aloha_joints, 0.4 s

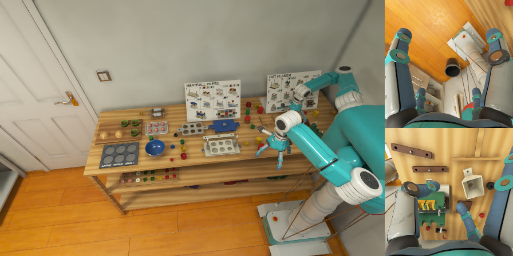R joints -58 66 40 143 74 -86 156, 129 -480 182, 0 -1 -100, -71 -70 1, 40, tips 0 -27 123, 95 0 110, 0 27 123, -96 0 108. L joints 110 13 -71 55 -75 100 -24, 467 -54 418, 0 0 -100, 0 -100 0, 126, tips 0 73 123, 73 0 123, 0 -73 123, -73 0 123. Torso joints 598. Base. Camera 846 428 1211, -3 -65 -76, -99 9 -4
[1.922, 0.227, -1.243, 0.954, -1.313, 1.739, -0.419, 1.00, 0.000, 0.073, 0.123, 0.073, 0.000, 0.123, 0.000, -0.073, 0.123, -0.073, 0.000, 0.123, -1.020, 1.155, 0.692, 2.497, 1.286, -1.503, 2.716, 0.32, 0.000, -0.027, 0.123, 0.095, 0.000, 0.110, 0.000, 0.027, 0.123, -0.096, 0.000, 0.108, 0.598, 0.000, 0.000, 0.000]

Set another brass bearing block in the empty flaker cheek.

[1.921, 0.230, -1.242, 0.960, -1.313, 1.738, -0.416, 1.00, 0.000, 0.073, 0.123, 0.073, 0.000, 0.123, 0.000, -0.073, 0.123, -0.073, 0.000, 0.123, -1.169, 0.844, 0.779, 2.503, 1.206, -1.527, 2.531, 0.32, 0.000, -0.027, 0.124, 0.096, 0.000, 0.109, 0.000, 0.026, 0.123, -0.096, 0.000, 0.108, 0.598, 0.000, 0.000, 0.000]
